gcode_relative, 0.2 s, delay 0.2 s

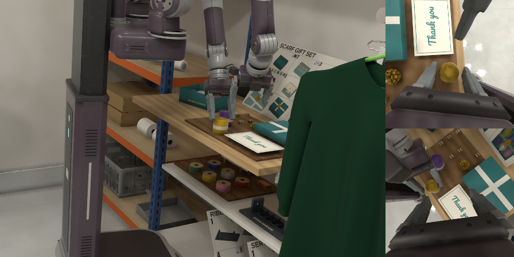R 310 -298 148, 13 48 -87, 97 -25 1, 94. L 260 -226 70, -1 -47 -88, -100 2 0, 61. Base. Camera -484 -1800 568, 36 88 -30, 93 -35 10

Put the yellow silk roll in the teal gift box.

T2 G91 G1 X0.4 Y0.0 Z0.0 A0.0 B0.0 C0.0 S43.4
